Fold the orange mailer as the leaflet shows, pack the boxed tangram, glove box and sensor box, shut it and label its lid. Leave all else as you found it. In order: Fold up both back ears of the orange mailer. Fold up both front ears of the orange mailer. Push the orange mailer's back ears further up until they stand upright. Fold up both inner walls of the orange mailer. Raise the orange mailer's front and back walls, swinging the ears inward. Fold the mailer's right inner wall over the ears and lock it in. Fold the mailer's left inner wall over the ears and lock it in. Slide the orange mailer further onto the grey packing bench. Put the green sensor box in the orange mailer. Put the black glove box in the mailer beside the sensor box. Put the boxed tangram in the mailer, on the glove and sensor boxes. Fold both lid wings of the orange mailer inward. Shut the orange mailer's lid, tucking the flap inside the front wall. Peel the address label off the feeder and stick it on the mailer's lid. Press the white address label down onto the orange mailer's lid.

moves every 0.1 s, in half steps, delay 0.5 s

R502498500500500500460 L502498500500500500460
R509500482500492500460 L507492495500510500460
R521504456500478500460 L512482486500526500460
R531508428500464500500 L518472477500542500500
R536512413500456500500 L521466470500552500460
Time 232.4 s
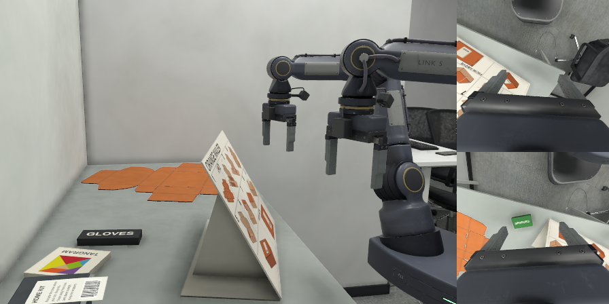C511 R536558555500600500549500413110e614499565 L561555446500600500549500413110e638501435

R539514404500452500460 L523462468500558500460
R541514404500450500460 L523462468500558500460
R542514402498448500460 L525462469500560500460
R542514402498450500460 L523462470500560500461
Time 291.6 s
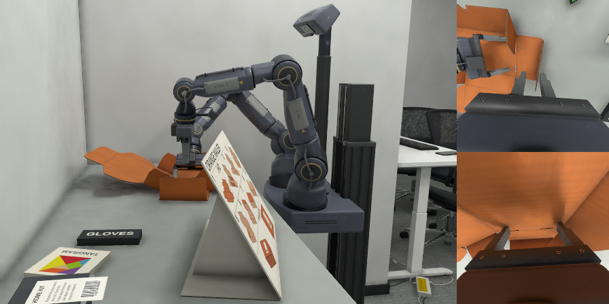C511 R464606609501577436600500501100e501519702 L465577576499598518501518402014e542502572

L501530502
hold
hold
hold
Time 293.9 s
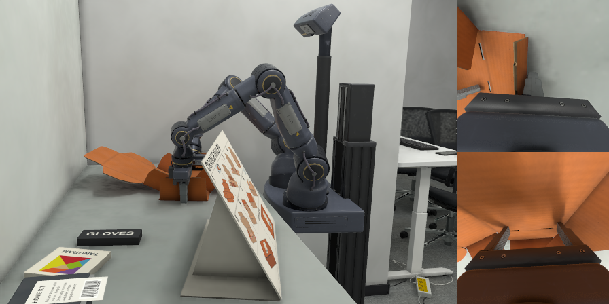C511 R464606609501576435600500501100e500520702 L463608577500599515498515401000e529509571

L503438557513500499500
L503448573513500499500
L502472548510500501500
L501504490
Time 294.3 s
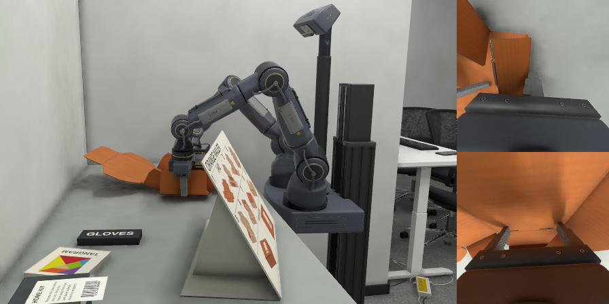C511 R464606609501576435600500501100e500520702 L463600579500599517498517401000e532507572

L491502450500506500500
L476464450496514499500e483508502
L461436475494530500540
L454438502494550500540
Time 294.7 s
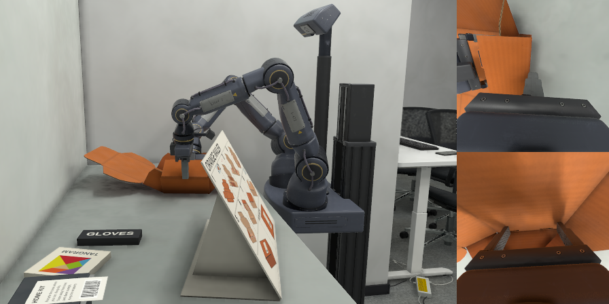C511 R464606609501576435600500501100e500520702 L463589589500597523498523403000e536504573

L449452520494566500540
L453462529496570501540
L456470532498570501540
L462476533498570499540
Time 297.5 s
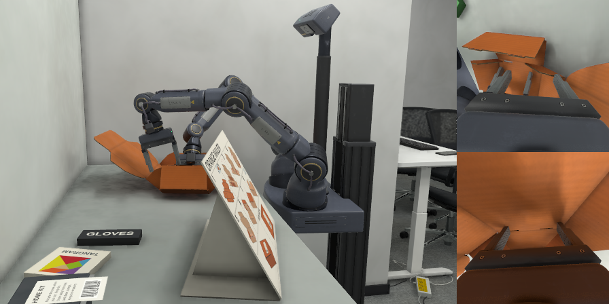C511 R464606609501576435600500501100e500520702 L445585600527596500404527502082e506524586

R505516497 L536518495
R503496503502502501500 L524518496
R506470508502504501500
R524436511500504500500 L507512498
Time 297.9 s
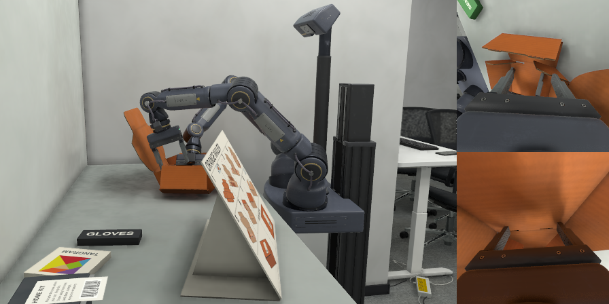C511 R464606609501576435600500501100e500520702 L454583600532595499405532501080e511519584

R545412510500504500500
R563414504
R570426500 L504512499500500494500
R579466498
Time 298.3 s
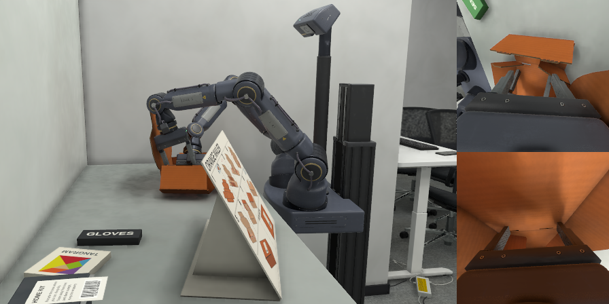C511 R465605610500577436600500500100e502518702 L459585600532595500405532502079e515516582

R579508498
R552546499 L502512499
R515560500
R487546501
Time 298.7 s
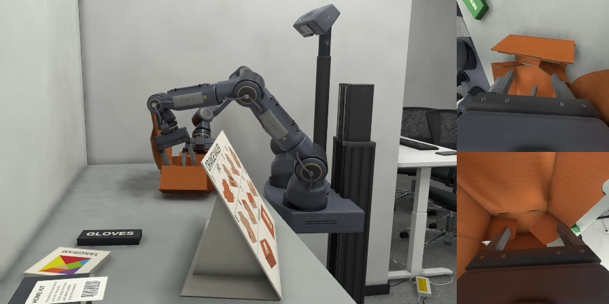C511 R474589611499577436600500498100e512510705 L459585600532595500405532502080e515516582

R479518501
R468488502
R458474501e497502495 L504512499500500500500
R450474501 L506518500499500512500
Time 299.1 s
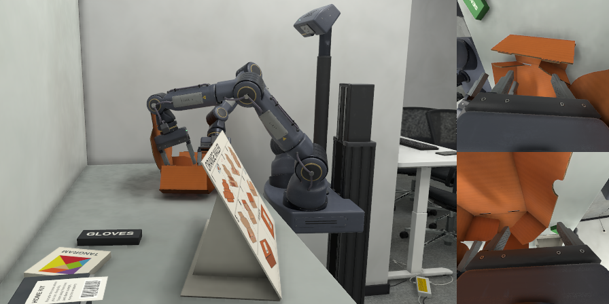C511 R486594611499577436600500498100e517507706 L459584600533594500406533502079e515516582

R450480501 L510524501499500527500
R467488501 L514532502501500544500
R485494500 L514534502502500548500
L512526501501500533500
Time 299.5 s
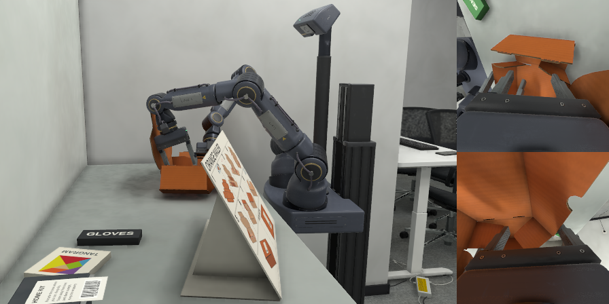C511 R480594611499577436600500498100e515508706 L459585600532595500405532502079e515516582

L506516502
hold
hold
R506466518501508496460
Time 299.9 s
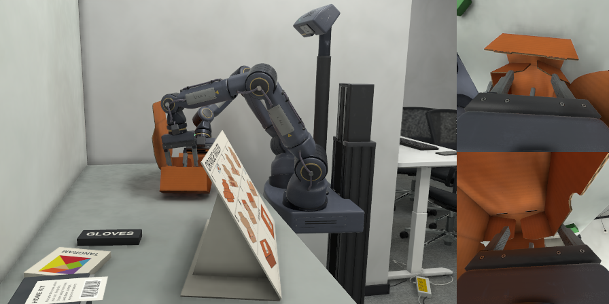C511 R473591611499577436600500499100e513509705 L461588600504600500400504502080e529507577

R508434539505518491460
R508426564505534481460 L506518508
R503448582506548469460 L507520514
R497468590506556462467 L504522522
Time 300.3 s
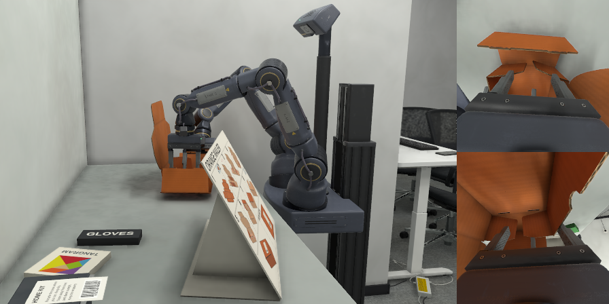C511 R473591611500577436600500499100e513509705 L460588600498600500400498502079e532505576

R494482592507558460500 L506526524
R495490590507556460500 L506526516
R493492589507556460500
R493490589506558460500
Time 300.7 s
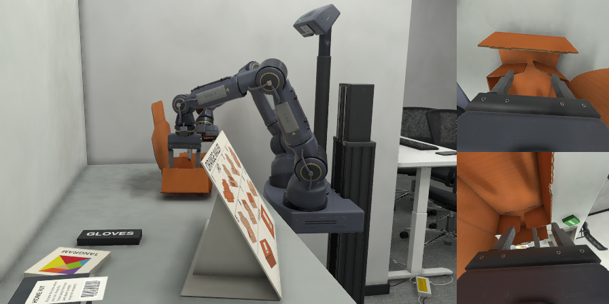C511 R474580620496579438598490482070e522504709 L461588600499600500400499502079e532505576

R493490587506558460500
R493488587506558462500
R493490589506558460500
R492490599510556461500
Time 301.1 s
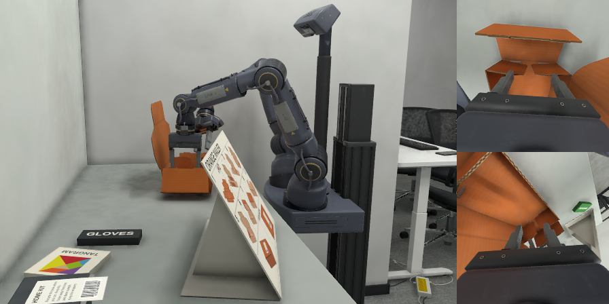C511 R472576641495583444573465441045e535500716 L461588604498600500400498502079e531505578

R488494613514552464500
R483500626522536479500
R477508639530520489500
R472516644534506497500
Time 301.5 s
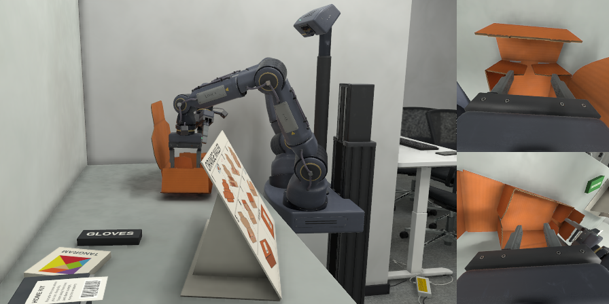C511 R471574659496586450531453417045e541500720 L461588604498600500400498502079e531505578

R472532635533500499500
R481572594527498499500
R490610547516500500500
R497616510
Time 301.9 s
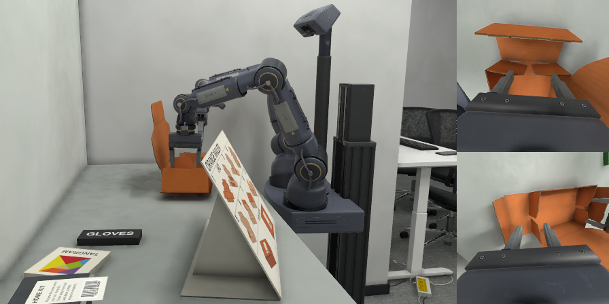C511 R467574685499593463499463407045e542500721 L461588604498600500400498502079e531505578

R499594498
R501552496
R501518496
R501500498
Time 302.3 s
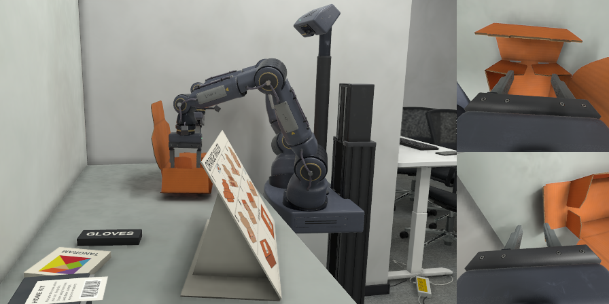C511 R463587705500598480498480402045e536501721 L461588604498600500400498502079e531505578

hold
hold
hold
R499522479504498499500
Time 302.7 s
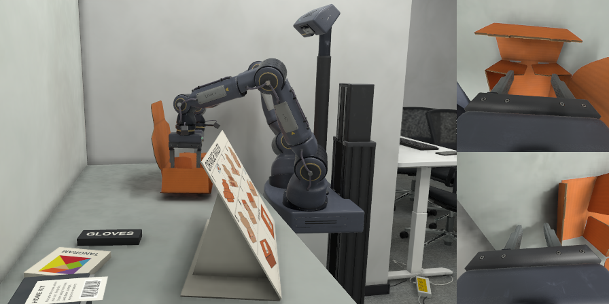C511 R463600705500598480498480402045e531503721 L461588604498600500400498502079e532505578

R498542460508496500500
R500542454513496499500
R500526461512498501500
R502512469508500500500
R502504478
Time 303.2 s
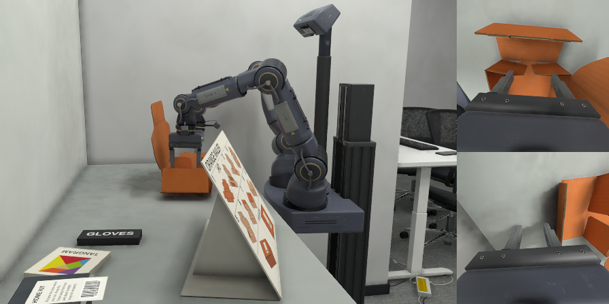C511 R463601704500598481498481402045e530503720 L461588604498600500400498502079e531505578

R502494486498500499500
R501482490492500500500
R500464484481500501500
R501450473471500500500
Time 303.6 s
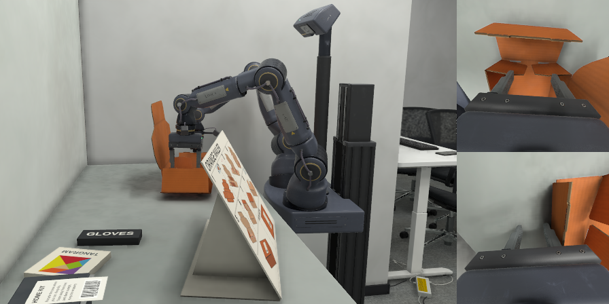C511 R463608696500599489500489401044e525504716 L461588604498600500400498502079e531505578

R501448459461500500500
R502452447452500500500
R501460436452500502500
R500466430456498501500
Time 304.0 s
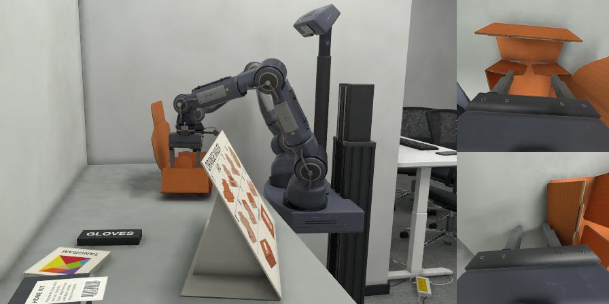C511 R463606694500599486499486401044e526504716 L461588604498600500400498502079e531505578

R501476426465498501500
R501486428471500500500
R501496451484500500500
R502502478
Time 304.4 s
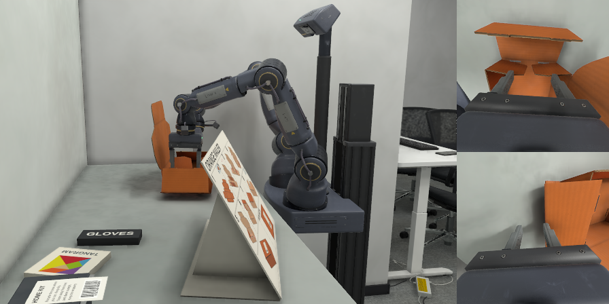C511 R463596687500592460499460408044e530504721 L461588604498600500400498502079e531505578

hold
hold
hold
R503498482500500500500 L507526498501500498484
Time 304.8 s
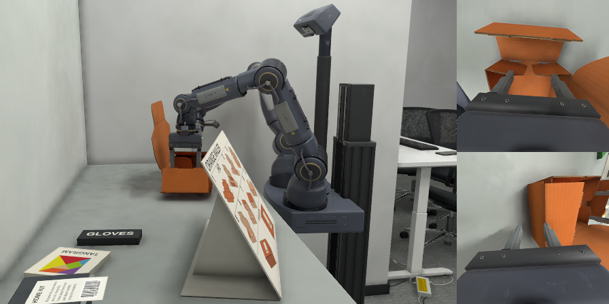C511 R463591673500579439500439421045e529504723 L461588604498600500400498502079e531505578

R502490468
R501488457506500500500 L509528498
R500490461515500500500
R502500461533500499500 L509524498
R503510466550500499500 L507520498
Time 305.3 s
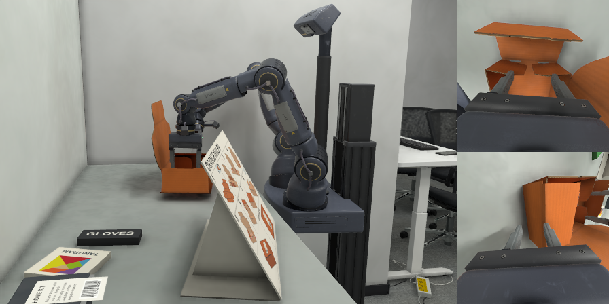C511 R463590672500579438500438421045e529505723 L461588604498600500400498502079e531505578

R502520476562500500500
R501528488567500504500
R497534495561502512500
R497540497548502523500e503492428
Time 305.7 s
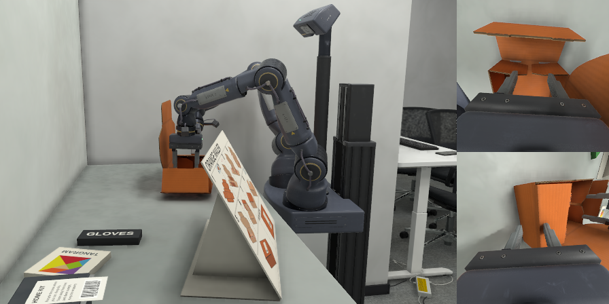C511 R463589665500583444500444417045e528504718 L461589604498600500400498502062e532505577

R492542500526502534500e515490452
R487540501511502538500e519490474
R485536502501502535500
R485530500500500531463
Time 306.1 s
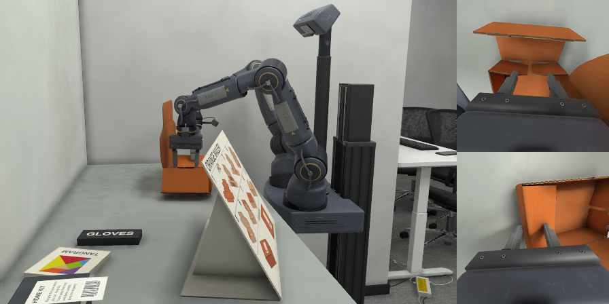C511 R463593660499599483500483401045e525502704 L461589604498600501400498502062e532505577

R492516508499498518500
R498502516
R502496523
R502494525
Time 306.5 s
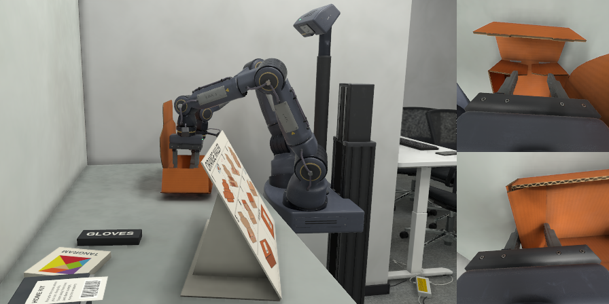C511 R461601660476597500500500400045e528500697 L461589604498600501400498502062e532505577

R499492518
R501492504
hold
R501496498500500500495
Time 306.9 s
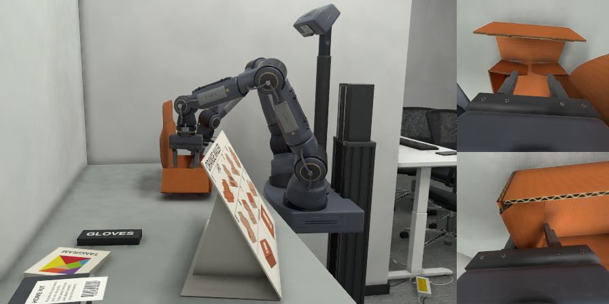C511 R459604661466594499501499400036e529500696 L461589604498600501400498502062e532505577

R501506498
R501516498
R501524498
R501528496
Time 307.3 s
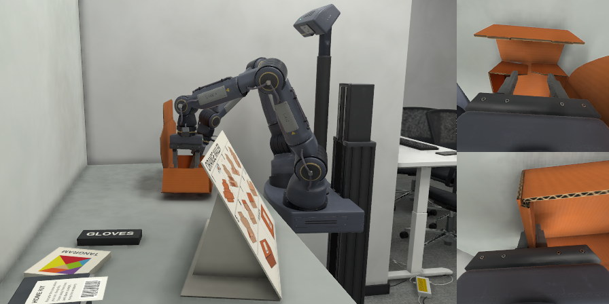C511 R459603664466594500500500400010e530500698 L461589604498600500400498502062e532505577

R501536496
R501544498
R501548498
R501550498
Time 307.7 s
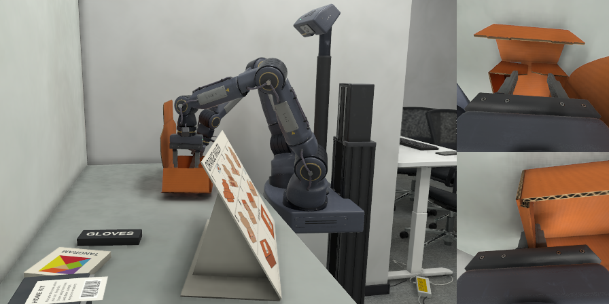C511 R459604664466594500500500400009e530500697 L461589604498600500400498502062e532505578

R503550497
R498502499500500500500 L498502499500500500500
hold
hold
